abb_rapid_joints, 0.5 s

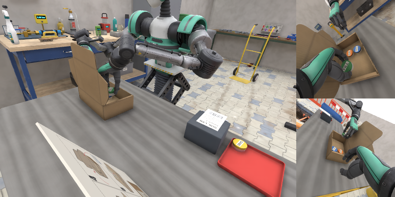R joints 39 39 -22 108 83 -73 -33, 499 -102 105, 10 28 -95, 34 89 30, 30, tips 15 24 124, 23 69 126, 6 69 125, -10 40 66, -21 39 59. L joints 76 46 -59 84 102 -78 -50, 547 155 107, 1 -1 -100, -13 99 -1, 39, tips 15 -19 124, 23 -72 125, 6 -74 125, -10 -42 56, -22 -42 51. Torso joints 237. Base. Camera 871 670 409, -64 -59 -49, -70 71 7
T_ROB_R: MoveAbsJ [39.5,38.6,-22.1,107.9,82.7,-73.2,-33.3], vmax, fine, tool0;
T_ROB_R: g_MoveTo 29.5;
T_ROB_R: Set_thumb [14.7,24.4,124.1];
T_ROB_R: Set_index [23.3,69.0,125.6];
T_ROB_R: Set_middle [6.1,68.9,125.1];
T_ROB_R: Set_ring [-10.0,40.4,66.3];
T_ROB_R: Set_little [-21.2,39.4,59.1];
T_ROB_L: MoveAbsJ [75.8,45.6,-59.1,84.2,101.5,-77.9,-50.2], vmax, fine, tool0;
T_ROB_L: g_MoveTo 38.6;
T_ROB_L: Set_thumb [15.2,-19.4,124.2];
T_ROB_L: Set_index [23.5,-72.3,125.1];
T_ROB_L: Set_middle [6.0,-73.7,125.2];
T_ROB_L: Set_ring [-10.5,-42.4,56.1];
T_ROB_L: Set_little [-22.2,-42.2,50.9];
Set_torso [237.1];
Set_base [0.0,0.0,0.0];

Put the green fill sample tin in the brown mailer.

T_ROB_R: MoveAbsJ [39.5,38.7,-22.0,107.8,82.8,-73.2,-33.4], vmax, fine, tool0;
T_ROB_R: g_MoveTo 29.3;
T_ROB_R: Set_thumb [14.9,24.5,124.1];
T_ROB_R: Set_index [23.3,68.9,125.6];
T_ROB_R: Set_middle [6.1,68.6,125.1];
T_ROB_R: Set_ring [-10.1,40.4,66.0];
T_ROB_R: Set_little [-21.1,39.5,59.0];
T_ROB_L: MoveAbsJ [77.4,39.9,-60.2,80.4,99.9,-79.1,-51.0], vmax, fine, tool0;
T_ROB_L: g_MoveTo 24.1;
T_ROB_L: Set_thumb [15.5,-32.6,122.0];
T_ROB_L: Set_index [22.7,-66.7,124.1];
T_ROB_L: Set_middle [6.0,-66.6,123.2];
T_ROB_L: Set_ring [-10.7,-42.6,56.0];
T_ROB_L: Set_little [-21.8,-42.1,50.7];
